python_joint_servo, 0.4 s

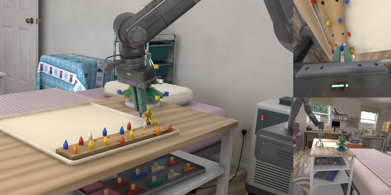R joints -56 46 85 -9 61 151, 407 340 884, 0 -25 -97, 100 0 0, 9. Torso joints 447. Base. Camera -381 1074 1158, 70 -67 -22, -68 -73 6
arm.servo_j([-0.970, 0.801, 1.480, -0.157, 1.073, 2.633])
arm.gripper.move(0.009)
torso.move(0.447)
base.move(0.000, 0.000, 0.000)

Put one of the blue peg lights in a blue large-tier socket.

arm.servo_j([-0.785, 0.842, 1.330, -0.160, 1.180, 2.599])
arm.gripper.move(0.007)
